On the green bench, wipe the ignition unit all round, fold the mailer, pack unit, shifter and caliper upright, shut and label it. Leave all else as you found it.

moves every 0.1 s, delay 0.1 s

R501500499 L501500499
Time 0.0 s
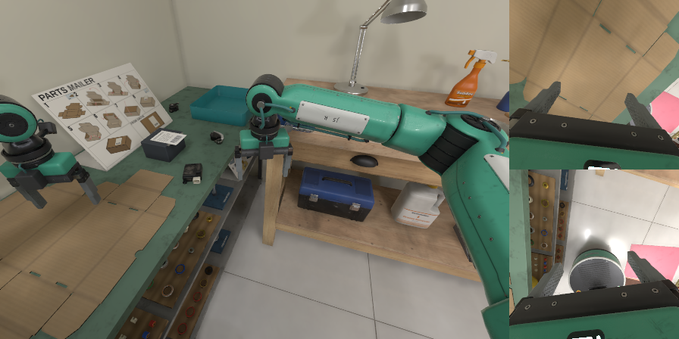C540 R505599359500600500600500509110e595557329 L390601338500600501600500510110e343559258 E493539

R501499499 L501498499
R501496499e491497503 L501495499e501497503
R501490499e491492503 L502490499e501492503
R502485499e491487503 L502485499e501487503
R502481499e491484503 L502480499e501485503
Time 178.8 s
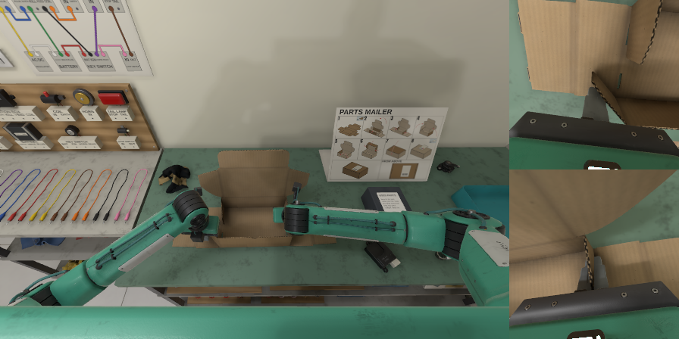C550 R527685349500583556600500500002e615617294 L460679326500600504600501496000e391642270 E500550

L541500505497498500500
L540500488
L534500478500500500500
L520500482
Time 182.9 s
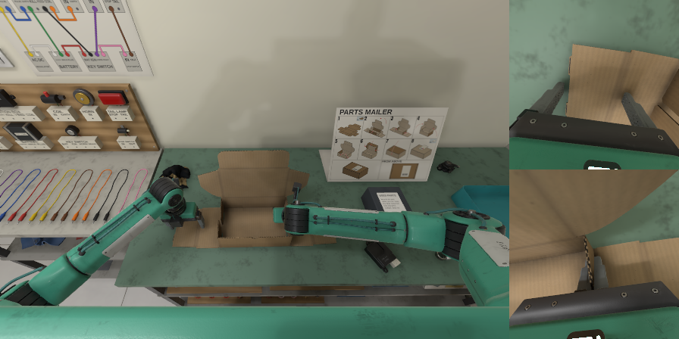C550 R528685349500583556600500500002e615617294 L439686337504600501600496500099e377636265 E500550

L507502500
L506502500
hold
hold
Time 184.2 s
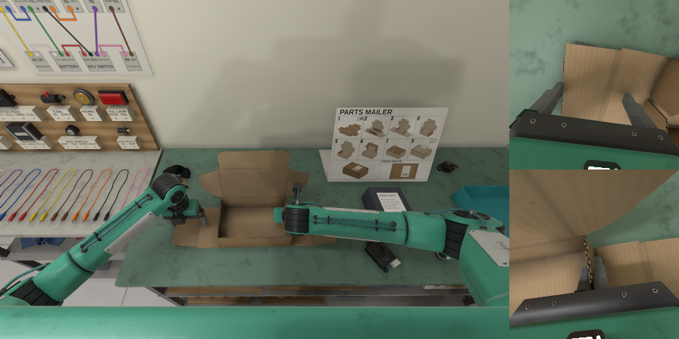C550 R528685349500583556600500500002e615617293 L441680337504600500600496500100e379635268 E500550

L514477500
L519477500500501498460
L534484500500501497470
L536490501
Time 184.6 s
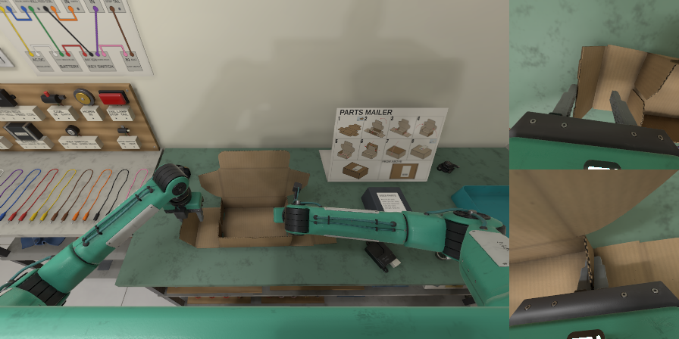C550 R528685349500583556600500500002e615617294 L448671337503600500600497500045e382636273 E500550

L524494500
L509498500
hold
hold
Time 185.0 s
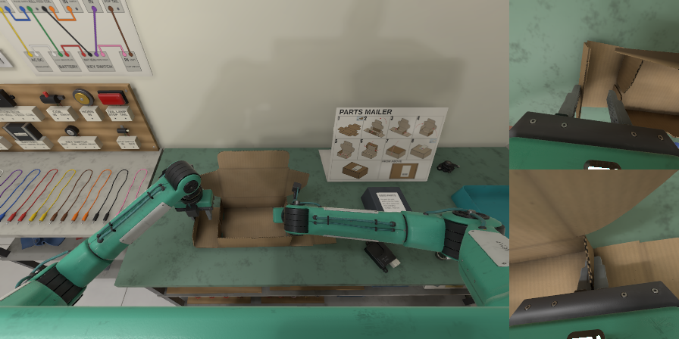C550 R527685349500583556600500500002e615617293 L454669337504600500600496500045e386637275 E500550

L489487499500500496491
L476477499501500492477e465479493
L462485499501500487500e452473481
L453501500500500485487
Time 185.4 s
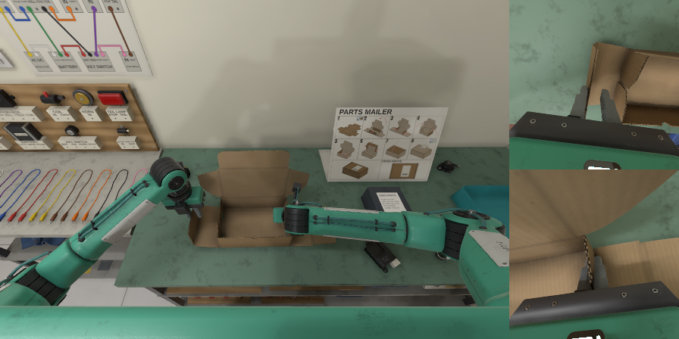C550 R527685349500583556600501500002e614617293 L445663336514599501599486500022e374631271 E500550

L452513499500500484500
L458518500500500483491
L472530500500500483500
L489540500500500483500
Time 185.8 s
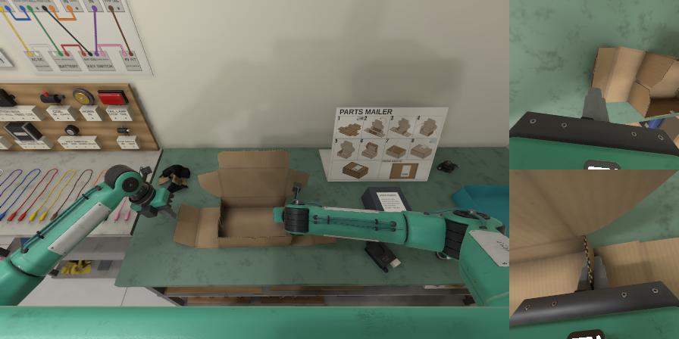C550 R528685349500583556600500500002e615617294 L428671337538592500592462500000e362625256 E500550

L509537500500500485500
L524525500501500489500
L532513501501500493500
L532505501500500495500
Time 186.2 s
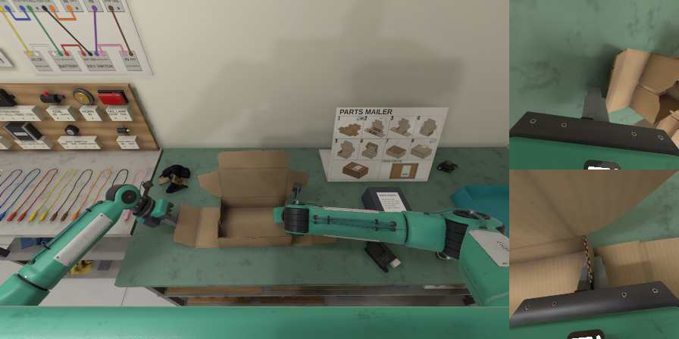C550 R528685349500583556600500500002e615617294 L434682337554584501584446499000e367631252 E500550

L533501500500500493500
L527495501500500491500
R500515498 L519484500500500488500
L519478500500500486530
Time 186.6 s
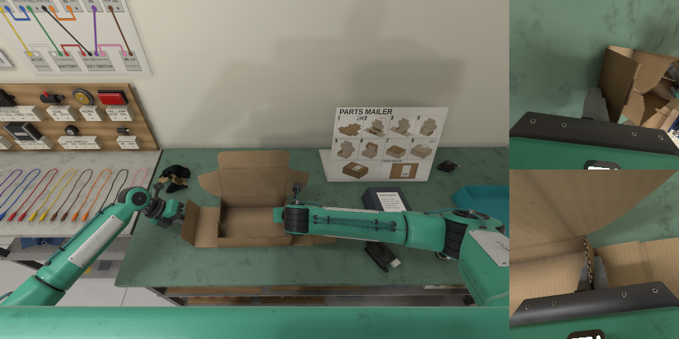C550 R528685349500583556600500500002e615617293 L445680337565576500576435499000e372635252 E500550

R500514498 L525476500500500486500
L532478500500500488540
L535482500500500492528
L536486500500500495520
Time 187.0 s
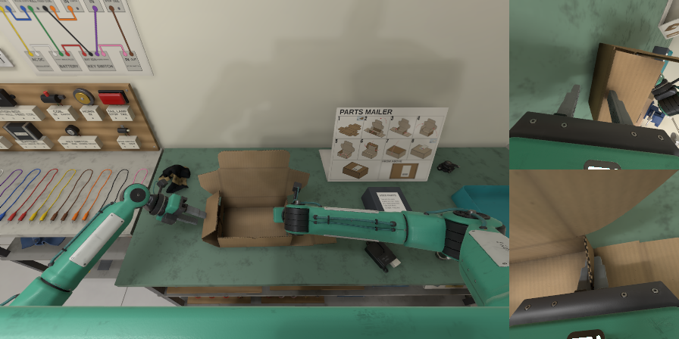C550 R528685349500583556600500500002e615617294 L456671337577564500564423500057e376639252 E500550

L534488502502498496500
L531489504503496496503
L526495504504495501500
L522499505505495507496
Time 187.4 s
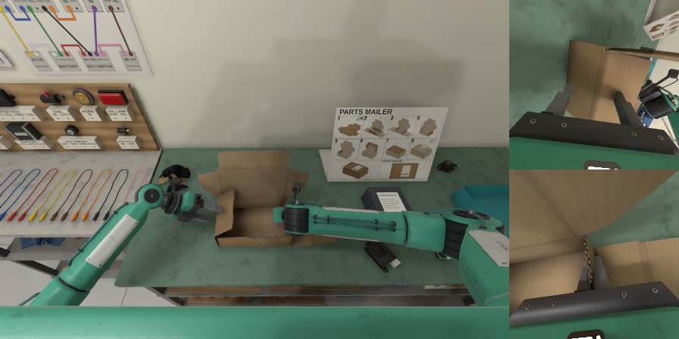C550 R527685349500583556600500500002e615617294 L469667338579561506561421499070e382643253 E500550

L515504506505495516500
L510508507506494523487e510502516
L504512508507493526500
L503514510509493526484
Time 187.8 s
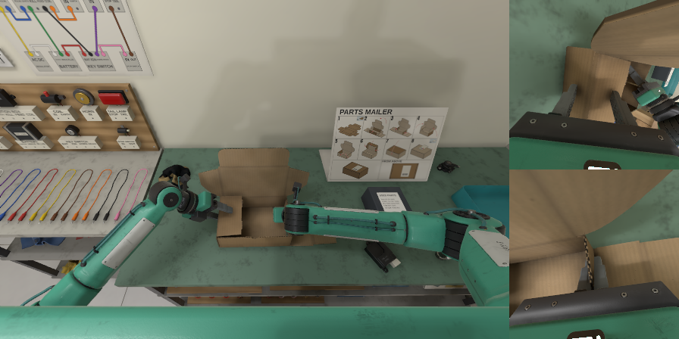C550 R528685349500583556600500499002e615617294 L473670340557580518582443499056e386643259 E500550

L500518511511494525500
R499514498 L500519511512495524490
L496523511511496525490
L495522510510497524490
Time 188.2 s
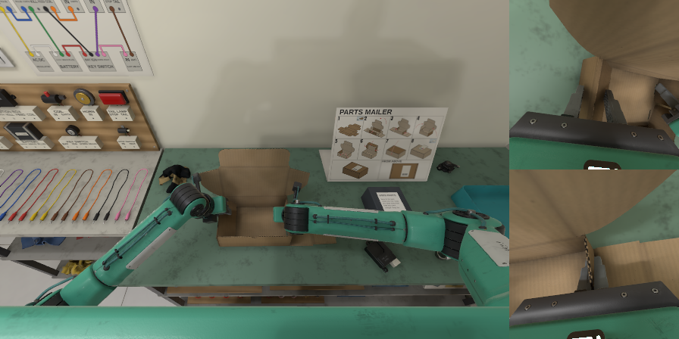C550 R528685350500583556600500499002e614617294 L471676344522591536597477500032e392645265 E500550

L494517506506499517480
L496514503502500509490
L498514503500500505490
L498516503499500504491
